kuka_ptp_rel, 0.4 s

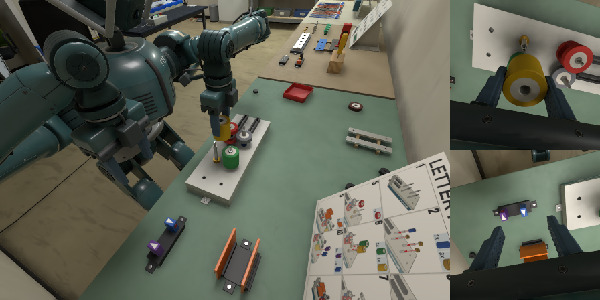R joints 118 68 -78 127 -57 112 -114, 289 -265 242, 0 1 -100, -1 100 1, 62. L joints 109 13 -85 101 -70 95 -89, 358 -21 191, 0 0 -100, -2 100 0, 52. Torso joints 287. Base. Camera 585 -421 542, -34 63 -70, 90 44 -5

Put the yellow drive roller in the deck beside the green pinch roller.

L: PTP_REL {A1 -0.18, A2 -1.47, A3 -0.06, A4 -1.57, A5 -0.25, A6 0.12, A7 -0.87}
L: GRIP(41.7)
